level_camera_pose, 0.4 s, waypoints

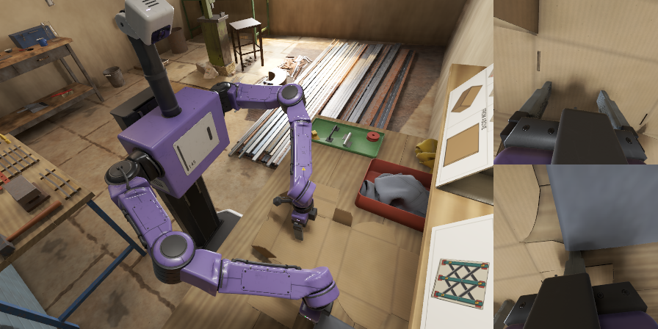R 89 799 173, 0 100 0, -49 0 -87, 0. L 114 799 445, 8 100 -4, -48 0 -88, 90. Base. Camera 815, -9 71 70, 99 13 0
R522700293500600500451500413000 L529700361508600496452500412090 B500500500

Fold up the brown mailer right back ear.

R525690298500600500451500413000 L528704361508600496452500412090
